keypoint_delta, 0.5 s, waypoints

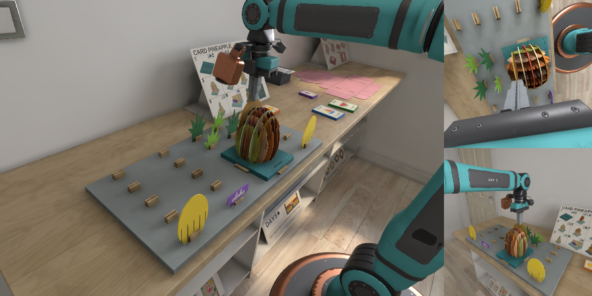R 113 300 770, 2 100 -1, 75 -2 -66, 1. Camera 520, 3 53 84, 100 -6 0

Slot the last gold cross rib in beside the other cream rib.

R500519500504500497497500503
